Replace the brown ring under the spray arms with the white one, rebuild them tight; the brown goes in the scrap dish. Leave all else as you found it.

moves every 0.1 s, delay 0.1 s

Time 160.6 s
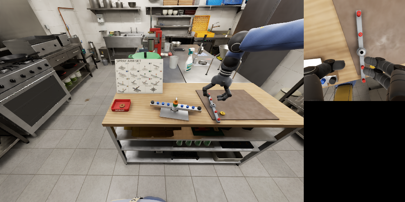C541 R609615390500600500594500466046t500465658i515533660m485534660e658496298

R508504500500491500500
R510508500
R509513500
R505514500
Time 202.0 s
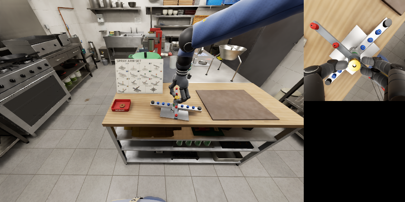C541 R540609382500600500554500416032t500472659i515527660m485527660e617473320

R499498499500451500500e490489496
R499498499500452500500
R499499499500452500500e490490496
R499499499500452501500
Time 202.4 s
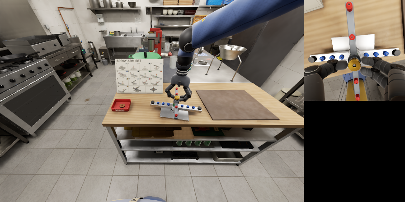C541 R541609382501600500596499473032t500472659i515527660m485527660e612468318

R499499499500451501500e490490496
R499498500500452500500
R499498500500452500500
R499499499500451500500e488490497
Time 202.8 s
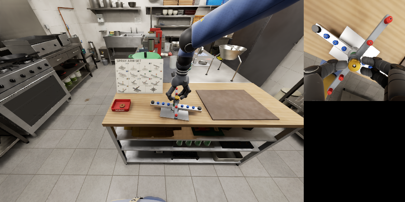C541 R541609383500600500593500536032t500472659i515527660m485527660e607462316

R499499499500452501500
R499498499500467500500
R499499499500487500500
hold
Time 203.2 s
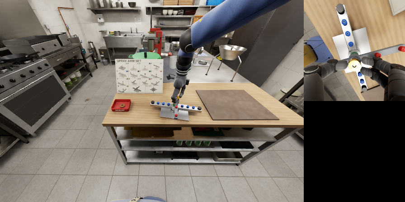C541 R541609383500600500552500585032t500472659i515527660m485527660e602458314

hold
Rt500502500i500497500m500497500
Rt500505500i500495500m500495500e508508504
R499498500500502500500i500495500m500495500e512511505
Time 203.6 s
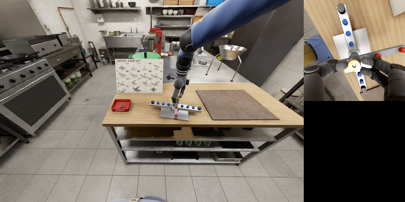C541 R541609382500600500551500586032t500472659i515526660m485526660e602458314

R500499500500504500500t500499500i500495500m500495500e513513506
R499499500501508500500i500495500m500495500e515515507
R499499500500515500500i500495500m500495500
R499499499500529499500i500495500m500499500
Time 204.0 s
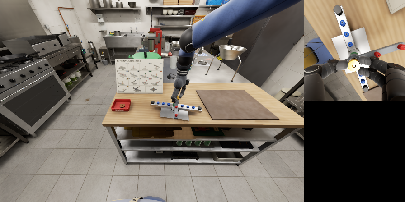C541 R541609383500600500559500581025t500473659i515519660m485520660e608463316

R498498499500542499500t500504499i500499499m500499499
R499499498500548499500t500508497i500498498m500496498
R499499498500549500500t500510495i500495496m500493496
R499498498500548500500t500510496i500494497m500492496e511513505
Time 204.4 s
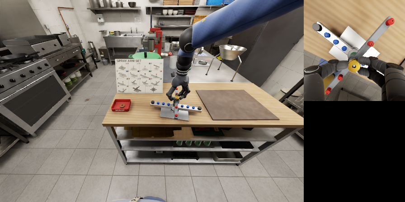C541 R541609383500600500595500532022t500474658i515518660m485519660e613468318

R499498498500549500500t500510496i500493497m500491496
R499498498500549499500
R499498498500548499500e508512505
R498498498501548499500
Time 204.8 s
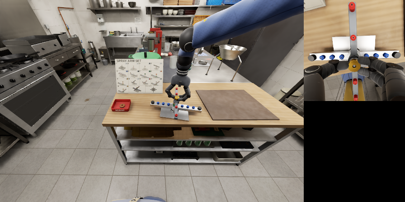C541 R541609382500600500592500461020t500475658i515517660m485519660e618474320

R498498498501548499500
R498498498500548500500e508513505
R498498499500548500500
R498498499500548500500
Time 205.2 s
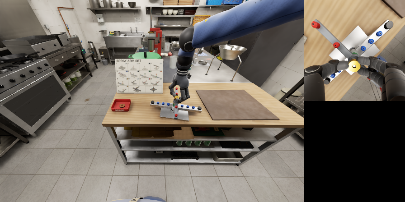C541 R541609382500600500551500414020t500475659i515517660m485519660e621478321

R498498499500549499500e506512505
R497498499500549499500
R497498499500548499500e505511505
R497498500500548500500
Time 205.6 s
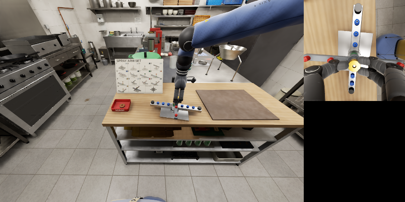C541 R541609382500600500480500402020t500475659i515517660m485519660e624483323

R497498500500549500500e505511505
R497498500500548500500
R498498501500548499500
R498498501500549499500e504511504
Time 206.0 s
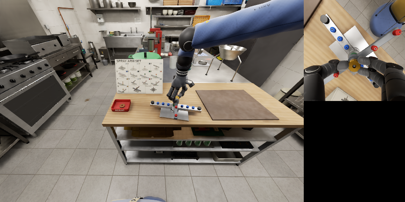C541 R540609382500600500415500447020t500475659i515517660m485519660e626488325

R498498501500548499500
R498498501500548500500e504510503
R498498501500548500500
R498498501501549500500
